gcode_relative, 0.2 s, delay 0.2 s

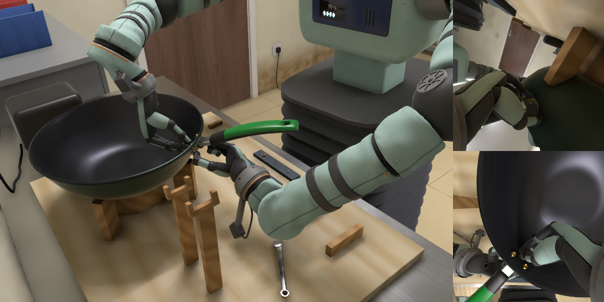R 497 -48 1005, -51 72 -47, 30 -36 -88, 0, tips 11 38 103, 18 43 105, 4 44 105. L 488 -35 999, 54 -76 36, 81 58 1, 8, tips 16 -23 91, 15 -52 92, 5 -36 56. Base. Camera 831 484 1397, -52 -65 -56, -75 66 -7

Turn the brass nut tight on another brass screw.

T2 G91 G1 X-0.4 Y0.2 Z-0.4 A-0.1 B0.2 C-0.3 S5.7
T2 M100 (middle) 0.0 0.0 1.3
